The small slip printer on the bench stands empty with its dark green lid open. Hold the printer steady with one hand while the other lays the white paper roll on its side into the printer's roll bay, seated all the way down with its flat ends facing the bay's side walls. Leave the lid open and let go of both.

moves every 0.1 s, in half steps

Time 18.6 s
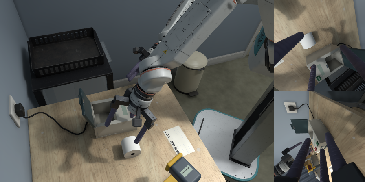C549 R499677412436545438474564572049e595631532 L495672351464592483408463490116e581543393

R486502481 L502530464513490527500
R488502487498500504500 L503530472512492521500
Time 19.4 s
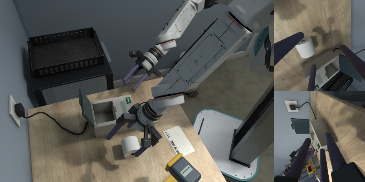C549 R496678408436542436471564571049e594634528 L495679344451587488416450480116e584545369

hold
hold
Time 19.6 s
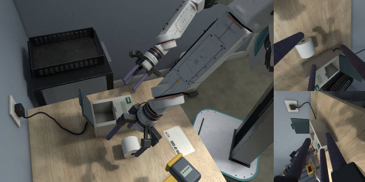C549 R496678408436542436471564571049e594634528 L495679344451587488416450480116e584545369

R504496500
R504496500 L502498500
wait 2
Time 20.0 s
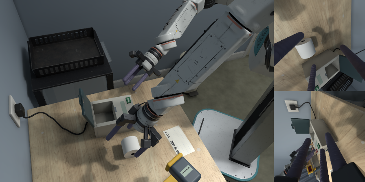C549 R496678408436542436471564571049e594634528 L495680344451587488416450480116e584546368

hold
L502504502
L502516502
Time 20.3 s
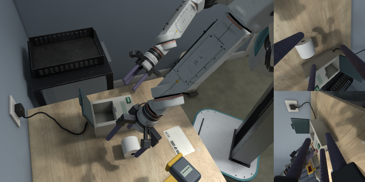C549 R496678408436542436471564571049e594634527 L495680344451587488416450480116e583546368

R504498500 L502528500
L502536500
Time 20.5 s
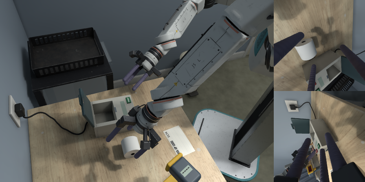C549 R496678408436542436471564571049e594634527 L495683344451587488416450480116e582548367

L502530500500498500500
L502520502
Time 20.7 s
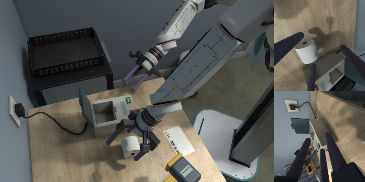C549 R496678408436542436471564571049e594634527 L495687344452587488416450479116e579550366

L502508504
hold
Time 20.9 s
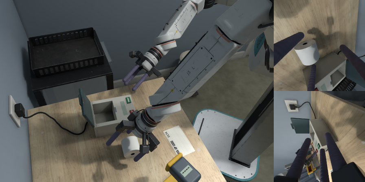C549 R496678408436542436471564571049e594634527 L494689344452587488416450479116e578551365

L504496500
hold
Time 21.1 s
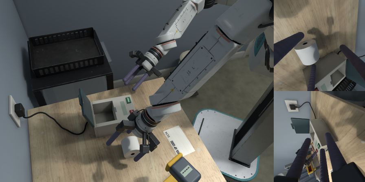C549 R496678408436542436471564571049e594634527 L495689344452587488416450479116e578551365

R502498500 L502498500500500500460
R497500494 L502496502500500500460
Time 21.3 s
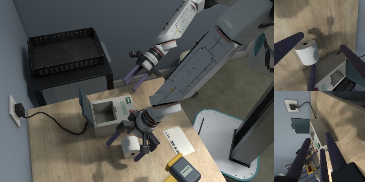C549 R496678408436542436471564571049e594634527 L495689344452587488416450479116e578551365

R491502489 L502494502500500500460
R482506480 L502494500500500502460
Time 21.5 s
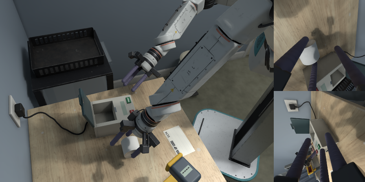C549 R495678406436542436471565571049e593634525 L495689344452587488416450479076e578551365

R473510473502502500500e490500447 L504494500500500502482
R473516471
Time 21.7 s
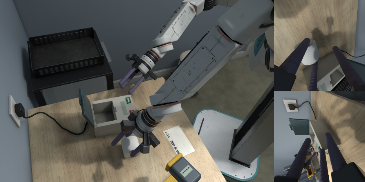C549 R491680403436542436472564571049e592633520 L495688344451586488416450479074e579550365

R477520474 L502494502
R486520485 L501486506
